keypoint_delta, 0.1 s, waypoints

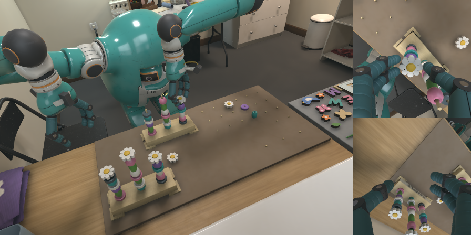R -312 367 402, 0 100 1, 40 -1 92, 60, tips 0 -39 145, 12 38 147, -12 38 146. L -39 423 590, 1 100 0, -40 0 -92, 37, tips 0 27 145, 12 -27 147, -12 -28 146. Base. Camera 581, -8 65 75, 99 12 0

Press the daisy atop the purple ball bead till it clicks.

R499500500503500505500499496t500500500i500500500m500500501 L501496500500500505496500497t500500500i500501500m500500500 B500500500
